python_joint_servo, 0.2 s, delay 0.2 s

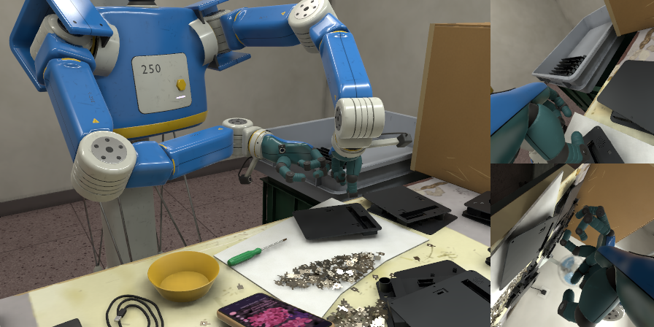R joints 51 23 -77 110 -33 -90 11, 564 25 857, 83 -53 -18, 56 82 14, 5, tips 18 32 107, 18 62 108, 6 43 74. L joints 97 23 -117 58 -57 101 6, 572 138 798, 1 10 -99, 79 -61 -6, 18, tips 17 -24 106, 17 -70 108, 6 -44 74. Torso joints 503. Base. Camera 1022 -606 1155, -67 66 -33, 70 71 0
right.servo_j([0.891, 0.396, -1.347, 1.922, -0.581, -1.570, 0.192])
right.gripper.move(0.005)
right.move_thumb(0.018, 0.032, 0.107)
right.move_index(0.018, 0.062, 0.108)
right.move_middle(0.006, 0.043, 0.074)
left.servo_j([1.695, 0.398, -2.038, 1.010, -1.001, 1.755, 0.103])
left.gripper.move(0.018)
left.move_thumb(0.017, -0.024, 0.106)
left.move_index(0.017, -0.070, 0.108)
left.move_middle(0.006, -0.044, 0.074)
torso.move(0.503)
base.move(0.000, 0.000, 0.000)

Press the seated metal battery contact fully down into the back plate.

right.move_index(0.018, 0.061, 0.108)
left.servo_j([1.702, 0.424, -2.040, 1.057, -1.003, 1.741, 0.120])
left.gripper.move(0.043)
left.move_thumb(0.015, -0.007, 0.119)
left.move_index(0.015, -0.086, 0.120)
left.move_middle(0.006, -0.043, 0.074)
